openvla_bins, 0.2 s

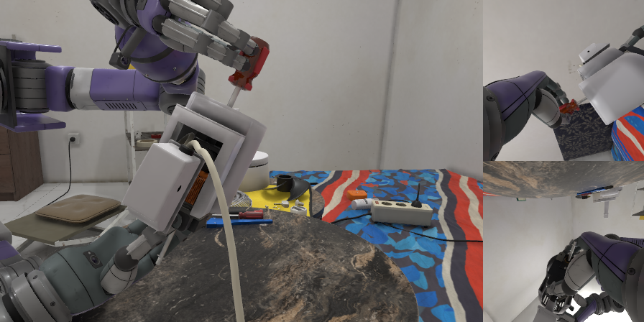R -63 55 364, 73 -67 -13, 22 5 97, 76, tips 23 4 124, 22 95 126, 4 95 125, -12 94 122. L 0 -105 352, 88 47 -2, 8 -11 99, 19, tips 14 -30 124, 23 -64 125, 6 -64 125, -10 -43 55. Camera 375, 2 -97 -23

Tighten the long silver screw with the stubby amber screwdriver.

128 128 128 128 128 128 161 128 128 128 128 128 128 128 128 128 128 128 128 127 129 129 111 169 132 11 128 128 128 128 128 128 128 128 128 128 128 128
